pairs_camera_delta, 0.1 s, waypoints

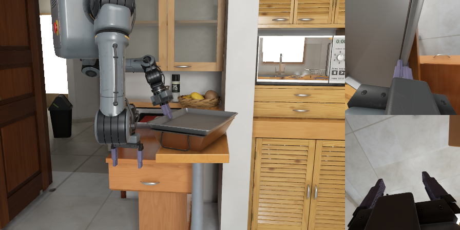R -179 194 1309, 0 98 21, 98 5 -21, 94. L -17 8 1598, 36 93 2, -82 30 49, 2. Base. Camera 597, 0 -98 -20

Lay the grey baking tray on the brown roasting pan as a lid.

R: position x=+0 y=+0 z=+0 rotation rx=-0.2 ry=+0.6 rz=+0.0 | L: position x=+1 y=-1 z=+1 grip=+21 | base forward=-1 left=+0 turn_left=+0.0
